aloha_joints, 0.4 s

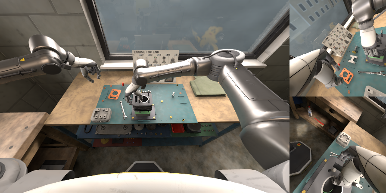R joints 82 32 -83 109 87 -62 1, 516 53 155, -6 -33 -94, -5 94 -33, 48, tips 14 23 134, 24 87 135, 7 87 136, -11 86 131. L joints 53 85 -48 130 77 -55 27, 575 291 297, 0 0 -100, -82 58 0, 11, tips 15 -31 134, 17 -70 135, 7 -47 80, -11 -44 71. Torso joints 821. Base. Head 0 50. Camera 135 3 665, 64 0 -77, 0 -100 0
[0.920, 1.486, -0.840, 2.268, 1.347, -0.961, 0.480, 0.11, 0.015, -0.031, 0.134, 0.017, -0.070, 0.135, 0.007, -0.047, 0.080, -0.011, -0.044, 0.071, 1.432, 0.555, -1.453, 1.898, 1.515, -1.080, 0.023, 0.46, 0.014, 0.023, 0.134, 0.024, 0.087, 0.135, 0.007, 0.087, 0.136, -0.011, 0.086, 0.131, 0.821, 0.000, 0.000, 0.000, -0.002, 0.873]

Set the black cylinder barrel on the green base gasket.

[0.919, 1.487, -0.840, 2.270, 1.346, -0.960, 0.481, 0.11, 0.015, -0.031, 0.134, 0.017, -0.070, 0.135, 0.007, -0.047, 0.079, -0.011, -0.044, 0.071, 1.428, 0.544, -1.465, 1.892, 1.500, -1.084, 0.033, 0.31, 0.015, 0.061, 0.120, 0.023, 0.061, 0.130, 0.007, 0.073, 0.132, -0.011, 0.080, 0.130, 0.822, 0.000, 0.000, 0.000, -0.001, 0.873]
